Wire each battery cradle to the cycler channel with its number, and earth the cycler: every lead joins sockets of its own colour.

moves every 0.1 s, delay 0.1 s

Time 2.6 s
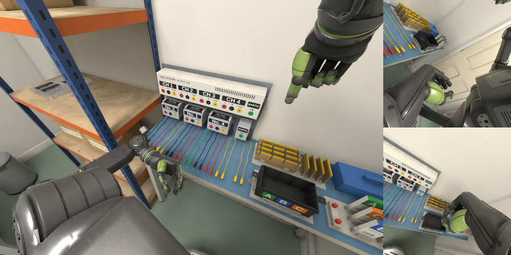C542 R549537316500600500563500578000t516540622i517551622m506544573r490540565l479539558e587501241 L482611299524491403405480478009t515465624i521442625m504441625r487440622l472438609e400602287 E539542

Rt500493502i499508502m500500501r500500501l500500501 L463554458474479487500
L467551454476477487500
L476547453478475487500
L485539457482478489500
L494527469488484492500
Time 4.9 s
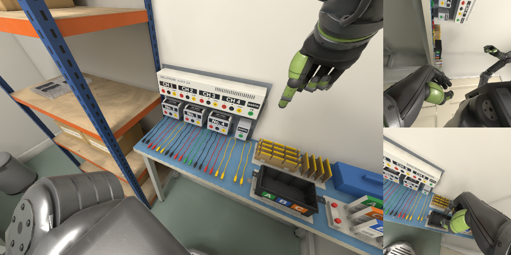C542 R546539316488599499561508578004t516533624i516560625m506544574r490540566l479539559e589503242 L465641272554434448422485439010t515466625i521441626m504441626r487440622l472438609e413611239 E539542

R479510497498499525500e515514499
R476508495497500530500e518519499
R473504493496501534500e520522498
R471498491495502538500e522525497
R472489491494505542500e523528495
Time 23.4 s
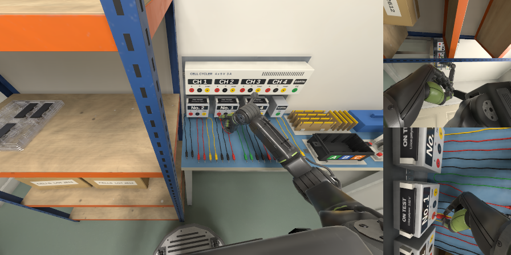C549 R538632384438544565557582500000t515536624i516557625m507545563r490543556l478542551e588606288 L444639235575434504492485401010t515466625i521441626m504441626r487440622l472438609e433609175 E491549

R497497506492506500500t504525489
R497497509490507500500
R497498510490507500500
R497498510491506500500
R496499510492506500500
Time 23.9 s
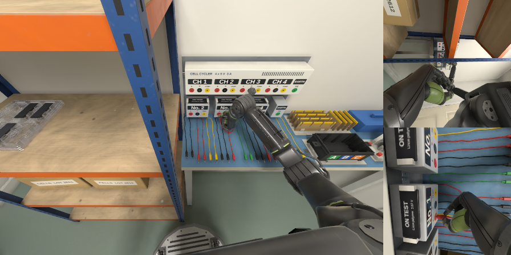C548 R537631386444553564556581481000t513537623i516557625m507545563r490543556l478542551e582603295 L444639235575434504492485401010t515466625i521441626m504441626r487440622l472438609e433609175 E491549

R496500510493505499500t508524489
R498499509496503500500
R499499509
R500498509t510522491
R500498508
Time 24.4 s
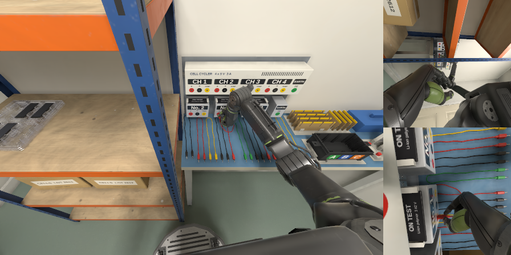C548 R536631388449560561554578469000t511539622i516558625m507545563r490543556l478542551e577601301 L444639236575434504492485401010t515466625i521441626m504441626r487440622l472438609e433609176 E491549

R499498508
hold
R497499508t512521491
hold
R497499509t507521491i506471486
hold
R497499508
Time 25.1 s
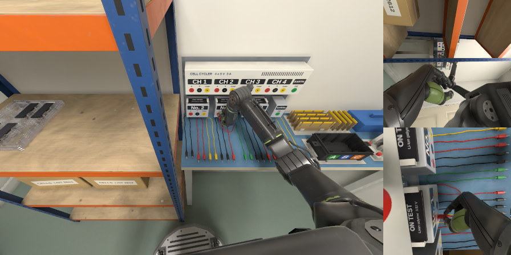C548 R536631388449560561554578469000t510540622i516559626m507545563r490543556l478542551e577601302 L444639236575434504492485401010t515466625i521441626m504441626r487440622l472438609e433609176 E491549

hold
Rt507515494i504478491
R498500504t502505499i501492498
R500500501t500499500i500501500
R500501500t500498500i499501499
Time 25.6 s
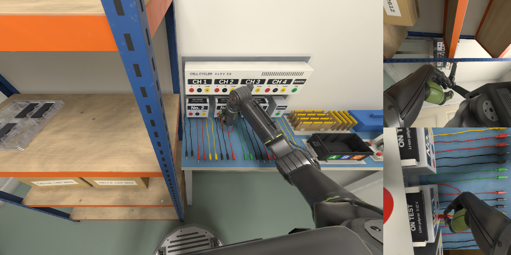C548 R536630388449560562554578469000t509540622i516560626m507545563r490543556l478542551e577601301 L444639236575434504492485401010t515466625i521441626m504441626r487440622l472438609e433609175 E491549

R499501499
R500500498
R501498496
R505493490t507498502i501496499m500498511r500497510l501497508
R509489485500498499500t507504500i502490497m500498509r500497508l501498506
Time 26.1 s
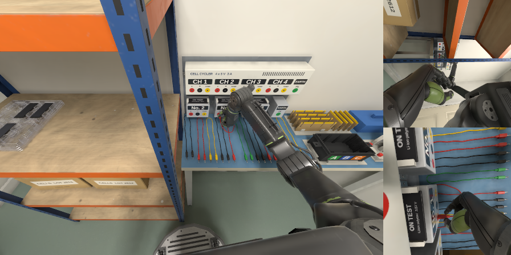C549 R537630387449559562554578470000t509538622i515561625m507545563r490543556l478542551e578601299 L444639235575434504492485401010t515466625i521441626m504441626r487440622l472438609e433609174 E491549

R512487480501488498500t506510498i502484495m500500504r500499503l501499503e525497490
R511489477501476496500t503512496i502487495m500500497r500500497l501501498e531493488
R510492479503465493500t500493502i499508502m500500502r500500502l500500502
R507494484506459491500i499509503m500500505r500498503l500500503
R504497486509458489500
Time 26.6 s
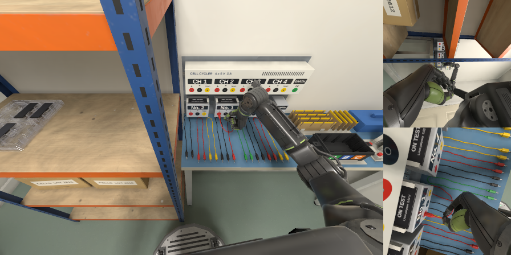C549 R541625376436562545565575491000t515541622i517553623m507543569r490541562l479540556e591599294 L444639235575434504492485401010t515466625i521441626m504441626r487440622l472438609e433608174 E491549

R503497485511457489500i499503501r500500502l500500502
R502498485514458490500
R501499485517459491500
R500500484519459493500
R500501483520459495500e525488477
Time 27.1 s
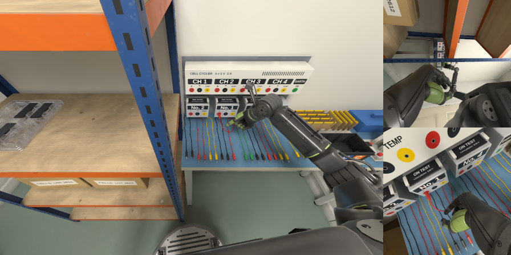C549 R543624366429570504556553564003t515534624i516560625m507544574r490540566l479539560e603594286 L444639235575434504492485401010t515466625i521441626m504441626r487440622l472438609e433608174 E491549

R500503483520459498500
R500504483520459501500
R500504485518460503500
R499504486517462505500
R498506487515462506500
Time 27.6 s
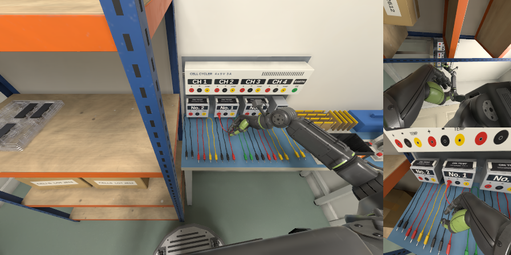C548 R543626356436574479493521597003t515534624i516560625m507544574r490540566l479539560e613589276 L444639235575434504492485401010t515466625i521441626m504441626r487440622l472438609e433609175 E491549

R497508487513461507500
R497508488508458506500
R495510489503456502500
R494510490500454499500
R494511490500454497500
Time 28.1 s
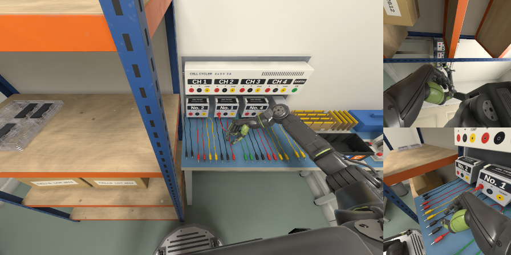C549 R542632348457574448426504567004t515534624i516560625m507544574r490540566l479539560e604595284 L444639235575434504492485401010t515466625i521441626m504441626r487440622l472438609e433609175 E491549

R494511491501455497500
R495512492502457497500
R496514494502467498500
R498516496501482498500
R500514497501494499500
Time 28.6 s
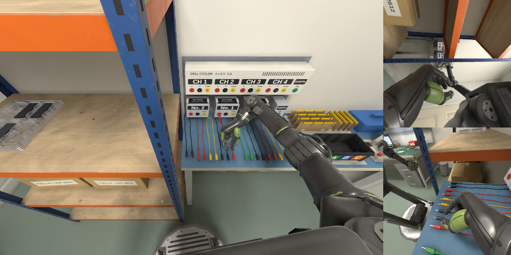C549 R542639343503576435400506503004t515534624i516560625m507544574r490540566l479539560e582591305 L444639235575434504492485401010t515466625i521441626m504441626r487440622l472438609e433609174 E491549

hold
hold
R500499500500500500500
hold
hold
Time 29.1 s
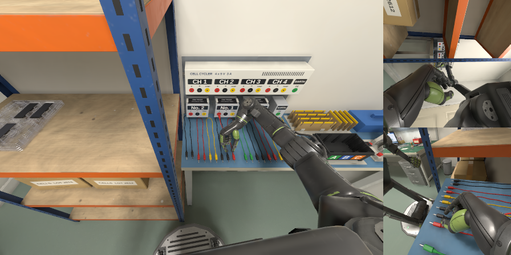C549 R542642343505576435400507501004t515534624i516560625m507544574r490540566l479539560e580592306 L444639235575434504492485401010t515466625i521441626m504441626r487440622l472438609e433609174 E491549

R497501496
R494504491
R494508491
R496510496
R498510499500499500500
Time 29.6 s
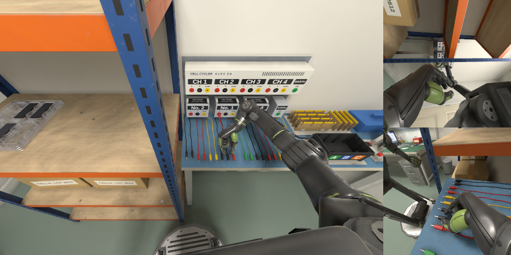C549 R540644340505576435400507501004t515534624i516560625m507544574r490540566l479539560e581594304 L444639235575434504492485401010t515466625i521441626m504441626r487440622l472438609e433609174 E491549

R500510500
R500507500
hold
Ri499504501
Rt500501500i499505501
hold
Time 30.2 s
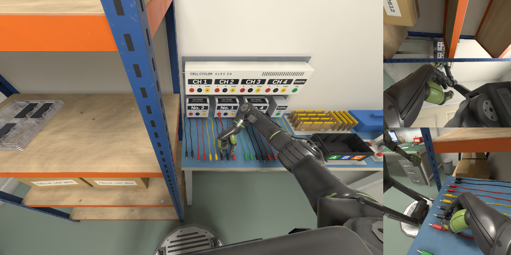C549 R540647341505576435400507500003t515533624i516557624m507544574r490540566l479539560e579594305 L444639235575434504492485401010t515466625i521441626m504441626r487440622l472438609e433609175 E491549

Ri499506502
R500501500i499507502
Rt500508498i500497499m500500499r500500499l500500499
Rt501515495i501489496m500500497r500500497l500500497
Rt502519493i503484493l501500497
Ri503484493m500500497r500500497
Ri503484493m500500497r500500497l501501498
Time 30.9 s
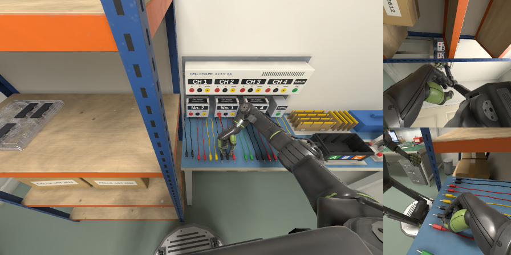C549 R540647341505576436400507500000t515536624i517556624m507544571r490540563l479539557e579594305 L444639235575434504492485401010t515466625i521441626m504441626r487440622l472438609e433609174 E491549

Rm500500497l501500498
Rm500500497r500500497l500500498
Rm500500497r500500497l500500498
hold
R501495500500501500500m500500497r500501498l500501498
R501487500500502500500
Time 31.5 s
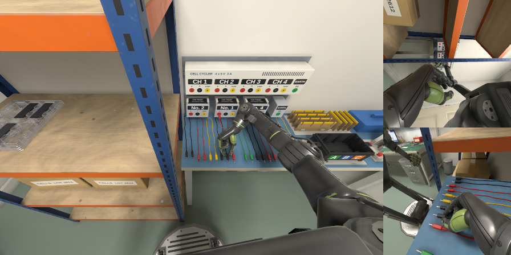C549 R540647340505576435400507500000t515536623i517556624m507544567r490540559l479540554e579594305 L444639235575434504492485401010t515466625i521441626m504441626r487440622l472438609e433609174 E491549

R502482502500511500500t502514496i502487495m500500497r500501498l500501498
R504481503500526500500t501508498i501492498m500501498r499501499
R505483504500537500500t501507498i500493498r499501499e546505466
R506484505500541500500r499502499l500501499
R505485506500542500500t501509497i501490496
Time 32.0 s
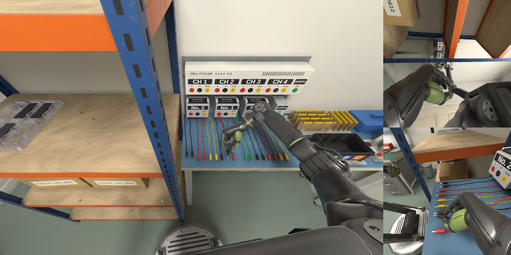C549 R540638342480576439408507540000t515536624i516557625m507545563r490541557l478541551e592596295 L444639235575434504492485401010t515466625i521441626m504441626r487440622l472438609e433609174 E491549

R505486507501542500500t502511496i502488495
R504489508498541498500t502513496i503487495
R504490510492541495500t502516495i503485494
R503492511487540495500t502514496i502487495
R503493512486539496500t502515495i501485494
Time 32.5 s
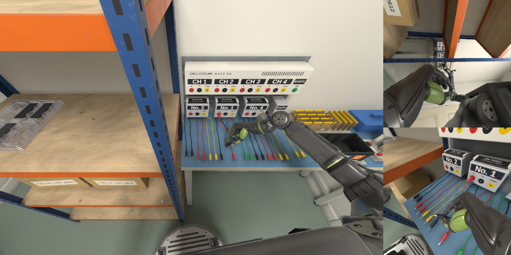C548 R542632348446576463461516591000t515536624i517556625m507545563r490543556l478542551e611593277 L444639235575434504492485401010t515466625i521441626m504441626r487440622l472438609e433609175 E491549

R503495513485539498500t502517494i502483493
R503494514484540500500
R503496515484540502500t503518493
R503497515485539504500i503482493
R503498515485539506500
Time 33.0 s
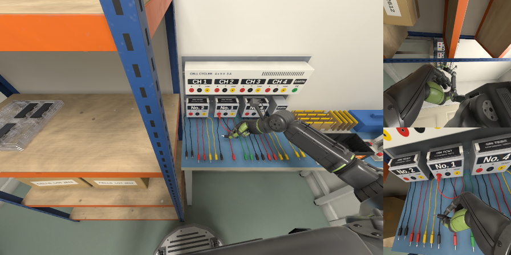C549 R543630356428569489528543586000t515536624i516557625m507545563r490543556l478542551e614589275 L444639235575434504492485401010t515466625i521441626m504441626r487440622l472438609e433609175 E491549

R503499515486539508500
R502500516488539510500
R501501516490539512500
R501501516491539513500
R500502516493539514500t502514495i503484493e482517504
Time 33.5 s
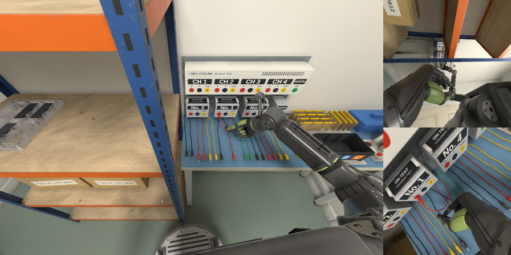C549 R545629364422557524562565544000t515537624i516557625m507545563r490543556l478542551e608596277 L444639235575434504492485401010t515466625i521441626m504441626r487440622l472438609e433609174 E491549

R500503519496537514500t502516494i503482492
R500504523498532513500t502510497i502488495
R500504525499522509500t501507498i501493497
R499502524500510504500
R500502517
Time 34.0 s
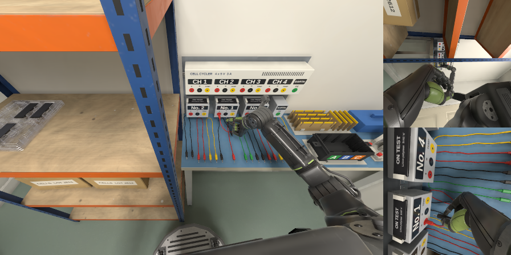C549 R546631377436544564558582501000t515535624i516556625m507545563r490543556l478542551e596605281 L444639235575434504492485401010t515466625i521441626m504441626r487440622l472438609e433609175 E491549

R500501507
hold
hold
R500499500
R500500503
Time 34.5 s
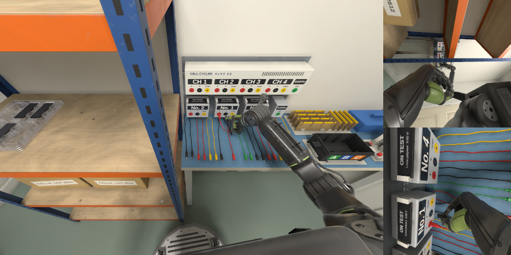C549 R546631381437543565557582500001t515535624i516557624m507545563r490543556l478542551e594605283 L444639235575434504492485401010t515466625i521441626m504441626r487440622l472438609e433609175 E491549

R500501505
R500501506
R500500506
R500499506
R500499505
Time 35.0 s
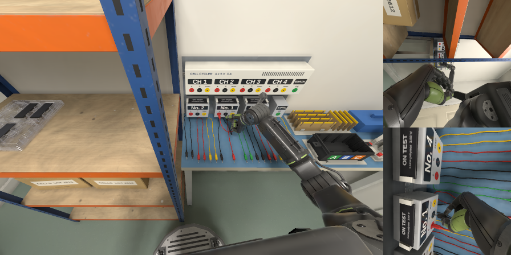C549 R546632383437543565557582500001t515535624i516557624m507545563r490543556l478542551e593605285 L444639235575434504492485401010t515466625i521441626m504441626r487440622l472438609e433609174 E491549

R500500504
Rt502509498i502490497
R499499502t503511497i502488496
Rt503513496i502486495
Rt504515495i503484494
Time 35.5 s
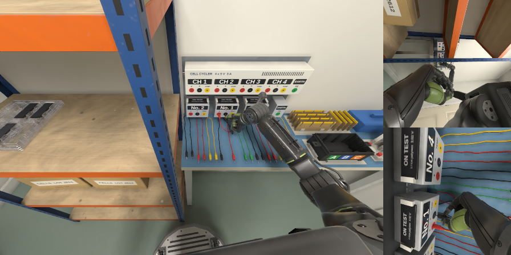C548 R546632384437543565557582500000t514536624i516557625m507545563r490543556l478542551e592605286 L444639235575434504492485401010t515466625i521441626m504441626r487440622l472438609e433609175 E491549

Rt504519493i504481492
R499499503498502500500t505525490i505475488
R498497505495504500500t504525489i501475486
R496496507492505500500t506525489i497475486
R495497508491506500500t510525489i502476487
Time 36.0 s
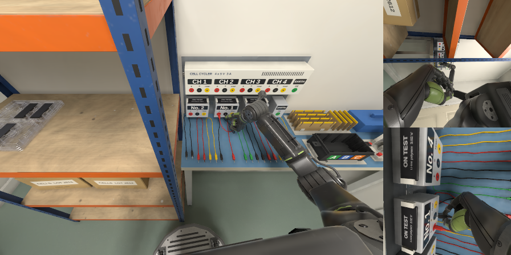C549 R546632385439546565557582495000t511537624i519555625m507545563r490543556l478542551e591605287 L444639235575434504492485401010t515466625i521441626m504441626r487440622l472438609e433609175 E491549

R495497509491507500500
R495498511491507500500
R496499511492506500500t513526489i504477488
R496500511493505500500
R497499508495504500500
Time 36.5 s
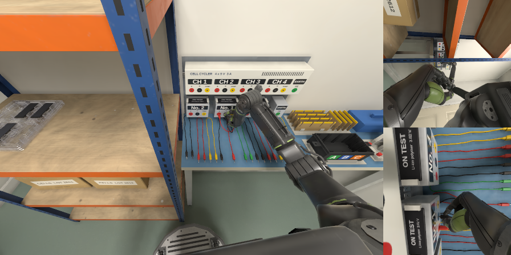C548 R545631388447557563555579474000t513536624i517555624m507545563r490543556l478542551e584602296 L444639235575434504492485401010t515466625i521441626m504441626r487440622l472438609e433609175 E491549

R499497505
R500496505
R501496505501500500500
R501496505
R499496505
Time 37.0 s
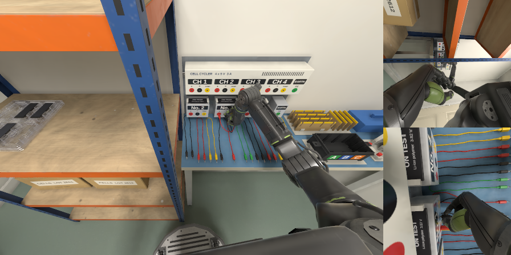C548 R545631389448560562555578470000t513537624i516557624m507545563r490543556l478542551e581600299 L444639235575434504492485401010t515466625i521441626m504441626r487440622l472438609e433609175 E491549

R498497505e501496504
R498498506t510524489i505475488
R498498505
hold
hold
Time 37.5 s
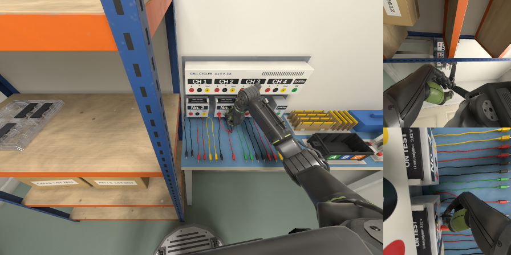C548 R545631389449560562555578470000t514538623i516558625m507545563r490543556l478542551e582599300 L444639236575434504492485401010t515466625i521441626m504441626r487440622l472438609e433608175 E491549

R497498507500501500500
R496498508499501500500
R495499509499501501500
R495499510500501501500t510522491
R497499509
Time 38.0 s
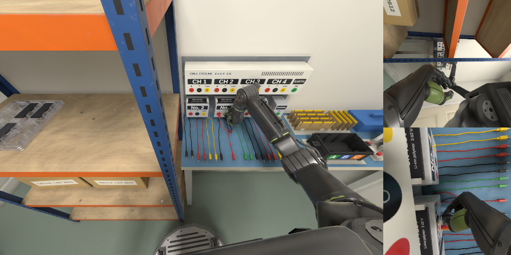C548 R544631390449561561554577468000t513540623i516559625m507545563r490543556l478542551e580599301 L444639236575434504492485401010t515466625i521441626m504441626r487440622l472438609e433609175 E491549

R499498509t505523490
R500497510
R500496510
R500496508
R501496508
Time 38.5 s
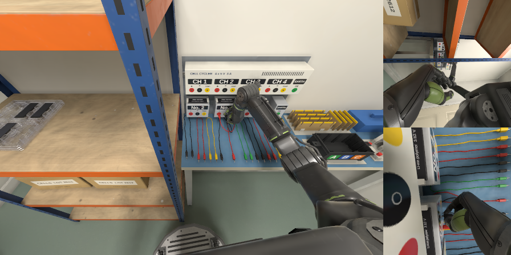C548 R545630391450561561554577467000t509541622i516560625m507545563r490543556l478542551e580598302 L444639236575434504492485401010t515466625i521441626m504441626r487440622l472438609e433609175 E491549

hold
Rt511521491
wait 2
R499499504t506511496i502485495
R500500501t499500500i500499500
R500500500t500499500i500501500
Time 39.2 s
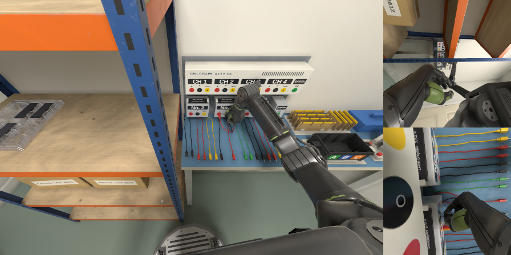C548 R545630391449561561554577467000t508541622i516560625m507545563r490543556l478542551e581598302 L444639236575434504492485401010t515466625i521441626m504441626r487440622l472438609e433609175 E491549

R500500500500500500500t500499500
R500500499
R501498497
R505493491
R508489485500498499500
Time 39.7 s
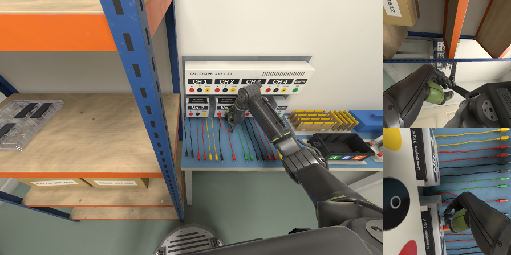C549 R545630390449561561554578468000t507539622i516562626m507545563r490543556l478542551e581599300 L444639235575434504492485401010t515466625i521441626m504441626r487440622l472438609e433608174 E491549

R508488482498488495500t501501499
R506490481496476490500t503498501i500499500m500499503r500499502l500499502
R503493484496467485500t505496502m500498504r500499504l500499503
R500497487497463482500t505495502m500499508r501497505l500498503
R497499489499462479500t504496502m499500505r500499506l501498505
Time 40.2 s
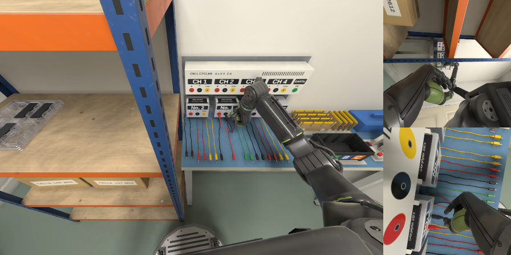C549 R548626381443568547568571480000t509539622i516561625m507544564r490542557l478542552e589596298 L444639235575434504492485401010t515466625i521441626m504441626r487440622l472438609e433608174 E491549

R494501489500462477500m499500503r500500504l501499503e507486506
R492502489502463475500m500500502r500501503l500500503
R491503489505465475500t501499500m500500502r500500502l500500502
R489505489508466474500m500500502r500500502
R488507489511467474500m500500502
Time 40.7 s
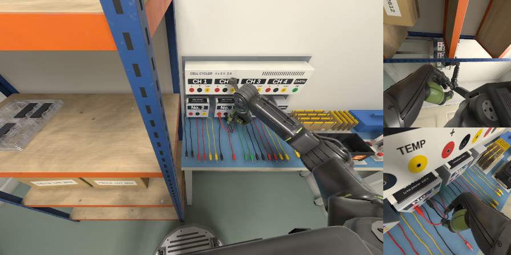C549 R547627374458590511586536536003t514534625i516560625m506543571r490541564l478540557e592589300 L444639235575434504492485401010t515466625i521441626m504441626r487440622l472438609e433608174 E491549

R488509490512467475500m500500502r500500501l501500501
R488511491511466478500e510497494
R489513495506465482500e512493495
R490513499502466485500
R493512503500475490500
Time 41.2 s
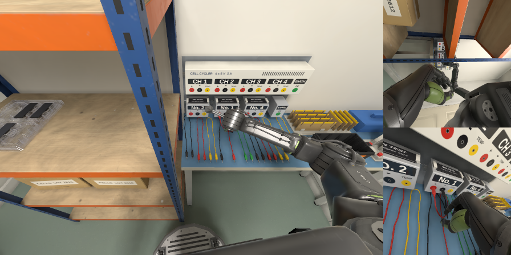C549 R542632369495599515552490585004t515533624i516560625m506543574r490541566l479539559e597588298 L444639235575434504492485401010t515466625i521441626m504441626r487440622l472438609e433608174 E491549

R496509506500486495500
R499504505500494498500
hold
hold
R500506506t500504500i500496500
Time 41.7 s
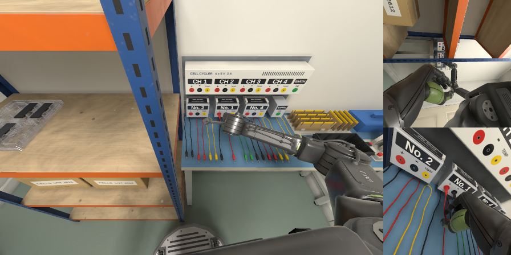C549 R540637370503599515521485597004t515533624i516560625m506543574r490541566l479540559e598587297 L444639235575434504492485401010t515466625i521441626m504441626r487440622l472438609e433608174 E491549

R501513513t501505499i501495499
R501514515t500504500i500497500
R501510513t501506498i501494498
R501505513t500499500i500501500
R501501514t500506498i501494498m500501501r500500499
